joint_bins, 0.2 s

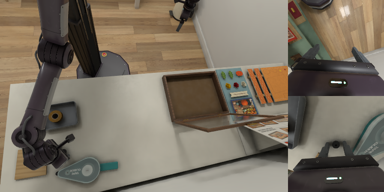R joints -4 24 81 58 -40 -78 73, 145 -690 16, 0 0 -100, 90 -43 0, 44. L joints 6 1 10 84 -5 -90 -5, 481 286 48, 0 0 -100, 0 100 0, 110. Torso joints 871. Base. Camera 365 -578 777, 6 35 -94, 94 31 17

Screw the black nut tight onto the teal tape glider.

128 129 127 127 129 129 128 10 128 128 128 128 128 128 128 255 128 128 128 128
